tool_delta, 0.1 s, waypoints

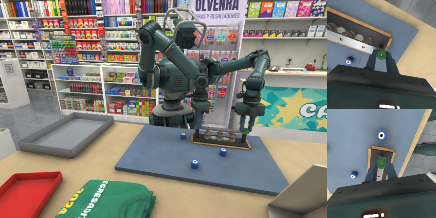R 168 352 743, 0 100 0, -18 0 98, 24. L 380 353 697, 0 100 1, 100 0 -6, 26. Base. Camera 454, 0 35 94, 100 -1 0

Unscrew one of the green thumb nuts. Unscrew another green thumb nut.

R500499499500500453476 L500500500500500453475 B500500500
